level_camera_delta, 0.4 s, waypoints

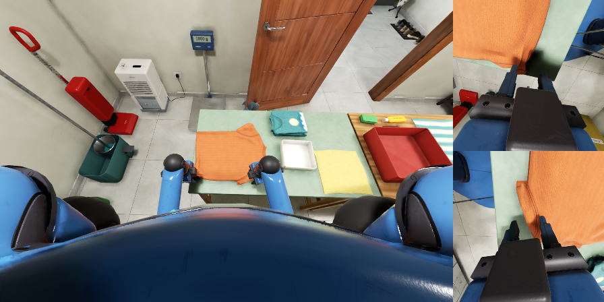R 133 750 232, -12 99 10, -28 -13 95, 45. L -174 759 239, 11 99 8, 0 8 -100, 45. Base. Head 0 63. Camera 1624, 0 89 45, 100 0 0

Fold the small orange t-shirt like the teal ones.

R492504497501498499500 L500495495502500500500 B500500500 E500500
